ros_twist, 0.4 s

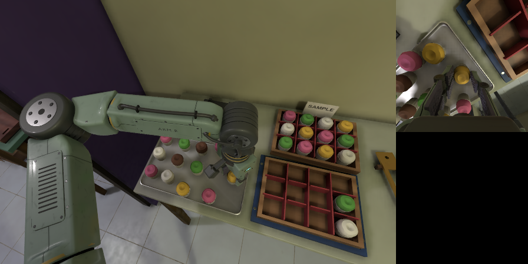R 591 -133 49, 0 0 -100, -63 -78 0, 37. Base. Camera 381 -157 584, 50 27 -82, 31 -94 -12

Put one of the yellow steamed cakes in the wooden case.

twist: {linear: {x: 0.005, y: -0.014, z: 0.115}, angular: {x: 0.00, y: 0.00, z: 0.00}}
gripper: {position: 0.037}
cmd_vel: {linear: {x: 0.000, y: 0.000}, angular: {z: 0.000}}
